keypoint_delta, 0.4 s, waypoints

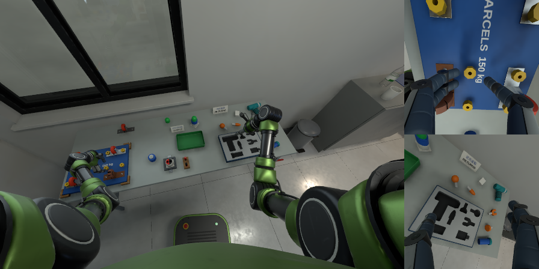R 258 718 533, 3 78 63, 66 -48 57, 126, tips 0 -75 146, 12 74 147, -12 74 147. L -632 917 355, -1 100 1, -19 -1 98, 44, tips 0 31 145, 12 -30 147, -12 -30 146. Base. Camera 988, 0 84 54, 100 0 0

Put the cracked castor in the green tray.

R500500500 L518455482500494521461502511t500500500i500500500m500500500 B500500500
